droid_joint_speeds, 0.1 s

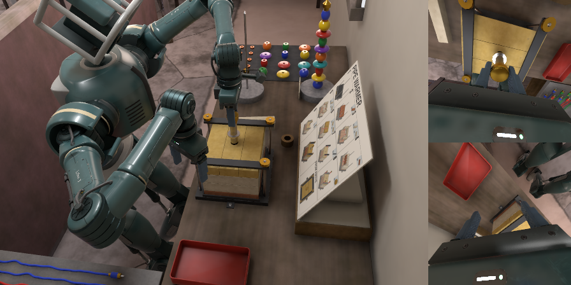R joints 104 59 -79 130 -69 103 17, 320 -208 238, 0 0 -100, -84 55 0, 88. L joints 123 16 -107 100 -60 79 -104, 397 11 231, 1 0 -100, 0 -100 0, 35. Torso joints 366. Base. Camera 572 -861 955, -20 71 -68, 98 19 -9

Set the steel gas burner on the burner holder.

[0.20, -0.36, -0.39, 0.11, -0.04, -0.36, 2.33, 0.26, 0.12, 0.07, 0.11, -0.16, 0.13, 0.24, -0.15, 0.80, 0.003, 0.000, 0.000, 0.00]
